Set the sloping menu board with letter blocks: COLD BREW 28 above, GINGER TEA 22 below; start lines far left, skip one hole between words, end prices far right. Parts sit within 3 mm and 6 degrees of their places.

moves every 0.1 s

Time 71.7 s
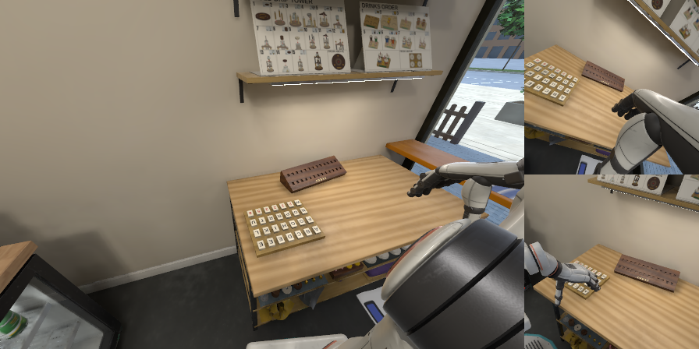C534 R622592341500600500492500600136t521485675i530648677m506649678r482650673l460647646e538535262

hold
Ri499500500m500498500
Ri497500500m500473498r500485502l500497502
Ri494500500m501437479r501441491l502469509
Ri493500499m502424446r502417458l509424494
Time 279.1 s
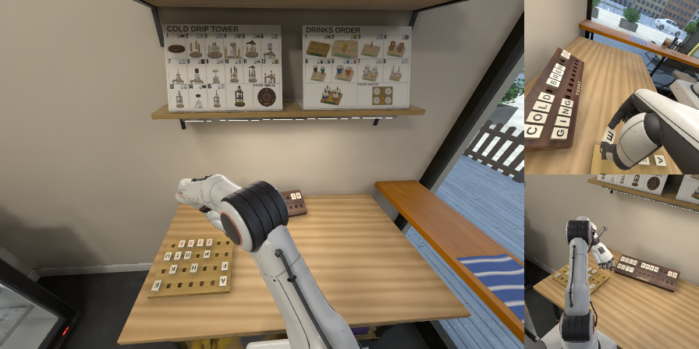C534 R467670393495596527594514469018t521540676i522594677m509564589r486560580l469559573e497559307

R546499540503539512500
R546501541503539514500
R545503541503537515500
R544505539503535515500
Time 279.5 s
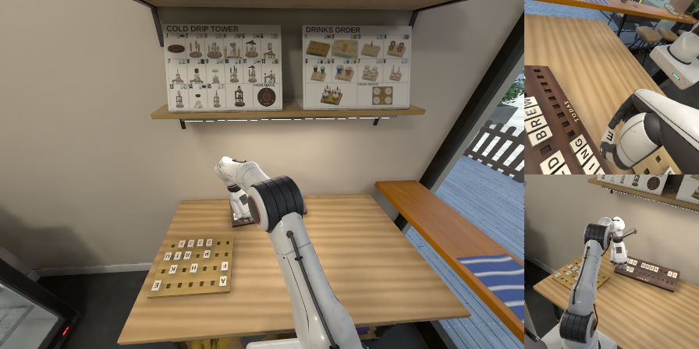C534 R486671412494594535556532424018t521540676i522594677m509564589r486560580l469559573e507566321

R539508537503532515500
R529514532502524512500
R519518525502515508500
R508517515502507504500
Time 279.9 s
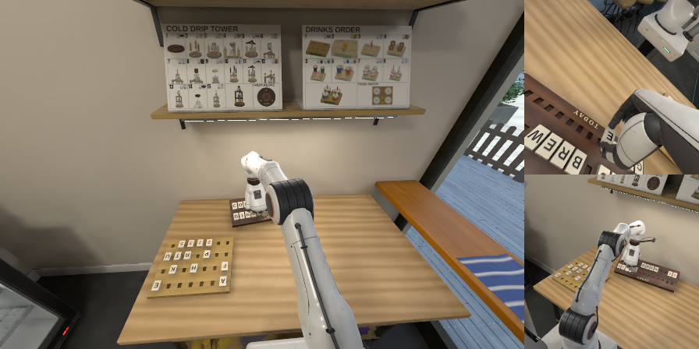C534 R497678425492592538523539411018t521540676i522594677m509564589r486560580l469559573e516575332

R502511507
R499505502
R500501500
R500499499
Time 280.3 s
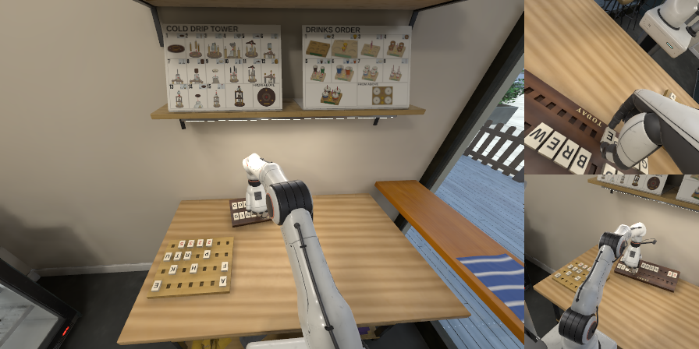C534 R497680426492592539522540411018t521540676i522594677m509564589r486560580l469559573e517577334

hold
hold
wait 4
R501502501500500501500
R501505502499499501500
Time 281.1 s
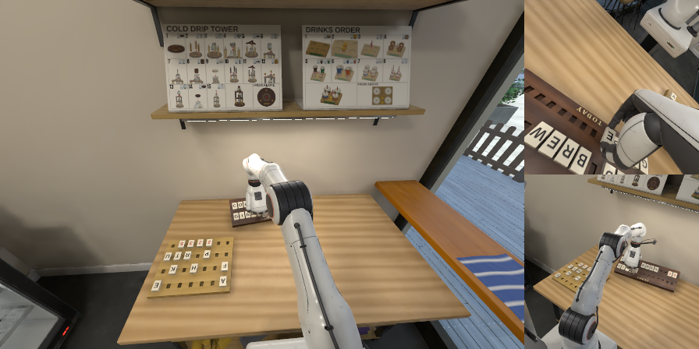C534 R496681427491592539522540411018t521540676i522594677m509564589r486560580l469559573e517577334

R501507503
R500507503
R500506502t500510498i501490498m500500499r499502499l500500499
R500503501501500500500
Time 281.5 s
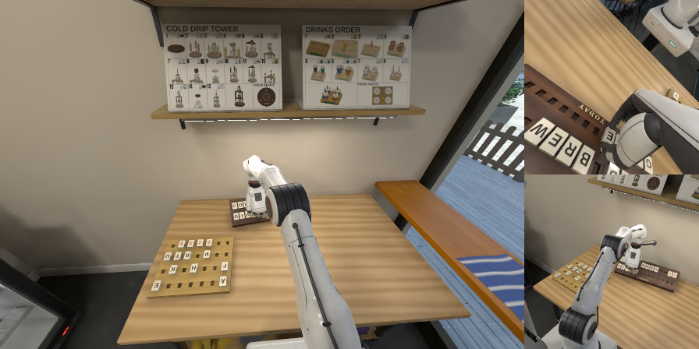C534 R496684428491592538523539411018t521540676i522594677m509564589r486560580l469559573e517581336

hold
hold
R501499499
hold
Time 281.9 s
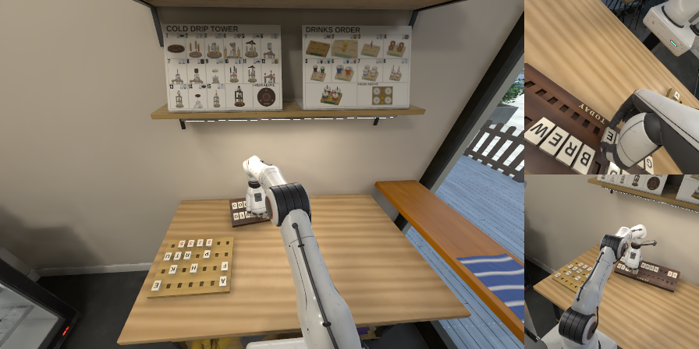C534 R496685428491592539523540411018t521540676i522594677m509564589r485561579l468559572e516581336

Rt500508498i501493498
Rt500503500i500498500
Rt500499500i500501500
Rt500499500i500501500
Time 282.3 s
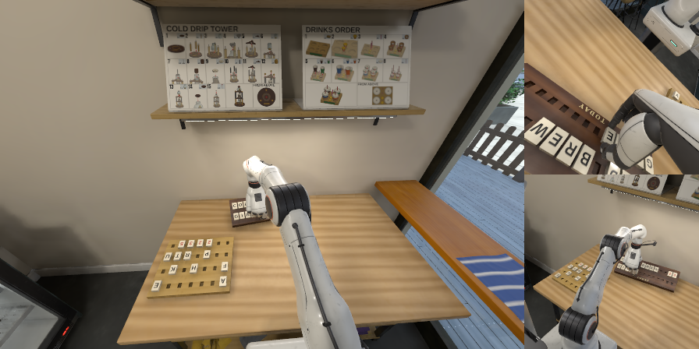C534 R496685428491592539523540411020t520539676i521596678m509564589r485561579l468559572e516581336

Rt500498500i500501500
Rt500498500i500502500
Rt500498500i500502500
Rt500498500m500500501r500500501l500500501
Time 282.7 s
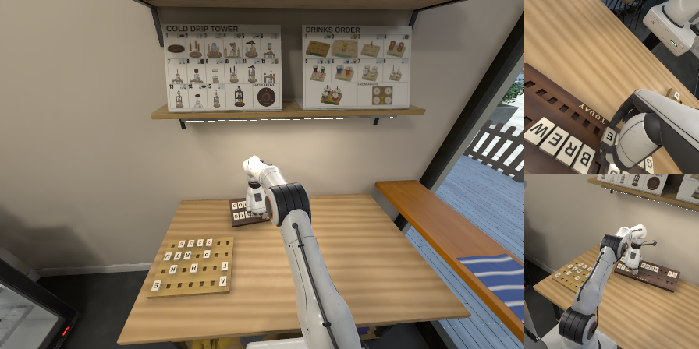C534 R496685428491592539523540411023t520537676i521598678m509564589r485561579l468559572e516581336

Rt501497500i500501500m500499507r500499502l500499502
Rt501497500i500501500m500497510r500497508l501497507
Ri500501500m500498511r500498505l502496507
R501495497i500501500m499500509r500498509l501498507
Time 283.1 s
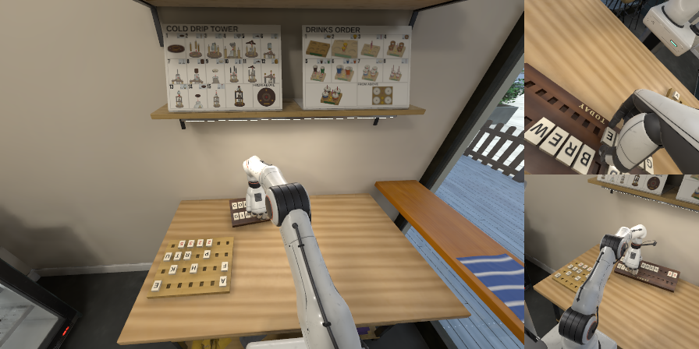C534 R496684428491592539523540411025t521534676i521599678m509561600r485559586l469555579e516581336

R501489494500499500500m499502505r500498507l501500505
R498481488500496498500m500500503r500499506l501501504
R493477483499491496500m500500502l501500503
R481479478499481491500
